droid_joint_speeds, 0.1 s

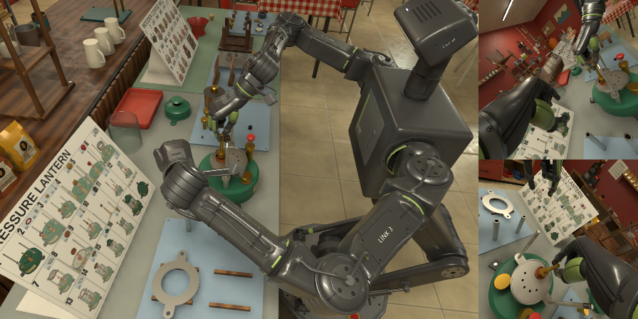R joints 103 27 -91 108 68 -70 61, 492 2 195, 5 2 -100, 90 43 6, 0, tips 8 39 124, 21 55 126, 6 45 69, -10 41 62, -22 41 56. L joints 84 52 -66 80 123 -63 -44, 563 192 244, 14 -36 -92, -36 85 -39, 24, tips 15 -20 124, 15 -74 125, 7 -44 74, -10 -40 66, -21 -39 60. Torso joints 339. Base. Camera 409 705 808, 3 -71 -71, -99 -9 5

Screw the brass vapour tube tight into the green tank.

[0.00, 0.00, 0.00, 0.00, 0.00, 0.00, 0.00, 1.00, 0.000, 0.000, 0.000, 0.000, 0.000, 0.000, 0.000, 0.000, 0.000, 0.000, 0.000, 0.000, 0.000, 0.000, 0.000, 0.00, 0.00, 0.00, 0.00, 0.00, 0.00, 0.00, 0.76, 0.000, 0.000, 0.000, 0.000, 0.000, 0.000, 0.000, 0.000, 0.000, 0.000, 0.000, 0.000, 0.000, 0.000, 0.000, 0.000, 0.000, 0.000, 0.00]
